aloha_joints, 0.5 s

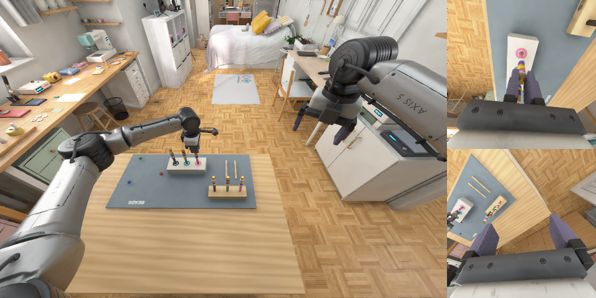R joints 111 5 -97 54 -70 98 -131, 624 -13 431, 0 0 -100, 0 -100 0, 94. L joints 74 58 -78 88 82 -88 148, 555 405 172, 0 0 -100, -87 -49 1, 13. Torso joints 376. Base. Camera 226 41 704, 56 35 -75, 53 -85 0
[1.288, 1.016, -1.353, 1.535, 1.429, -1.544, 2.590, 0.14, 1.943, 0.088, -1.702, 0.944, -1.214, 1.711, -2.284, 1.00, 0.376, 0.000, 0.000, 0.000]

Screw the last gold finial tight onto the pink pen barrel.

[1.309, 1.017, -1.386, 1.536, 1.437, -1.531, 1.540, 0.00, 1.942, 0.088, -1.702, 0.945, -1.214, 1.710, -2.284, 1.00, 0.377, 0.000, 0.000, 0.000]
